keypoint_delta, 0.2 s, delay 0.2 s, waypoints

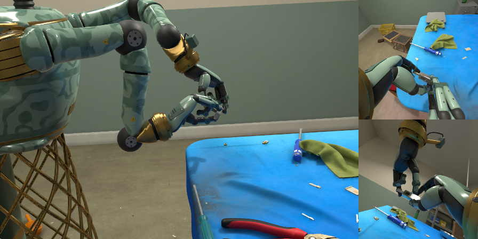R 69 271 860, 87 36 34, 40 -91 -8, 6, tips 14 27 104, 13 53 105, 6 37 57. L 74 266 887, 12 80 -59, -78 -29 -56, 25, tips 13 -13 104, 13 -66 105, 5 -37 62. Camera 381, -1 31 95, 100 5 0

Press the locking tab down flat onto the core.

R500500500502495500498505500t499503499i500496499m500500499 L503495497504509510492503502t500496500i500504500m500500501
